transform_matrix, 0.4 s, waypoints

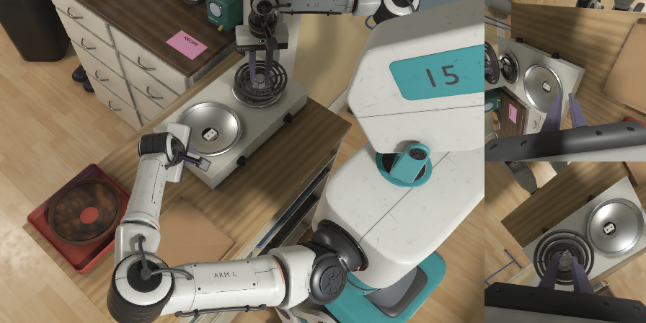R 545 -95 169, 0 0 -100, 61 79 0, 29. L 491 203 127, 27 -40 -87, -50 72 -48, 18. Base. Camera -19 474 1043, 38 -34 -86, -67 -75 0
right matrix: -0.795 0.607 -0.002 0.545 0.607 0.795 0.002 -0.095 0.002 0.000 -1.000 0.169; gripper: 0.029
left matrix: -0.823 -0.500 0.269 0.491 -0.567 0.718 -0.403 0.203 0.008 -0.484 -0.875 0.127; gripper: 0.018
base: 0.000 0.000 0.000

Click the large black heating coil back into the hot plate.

right matrix: -0.795 0.606 -0.001 0.544 0.606 0.795 -0.001 -0.093 0.000 -0.002 -1.000 0.170; gripper: 0.000
left matrix: -0.823 -0.500 0.270 0.491 -0.568 0.717 -0.405 0.204 0.009 -0.486 -0.874 0.127
base: 0.000 0.000 0.081
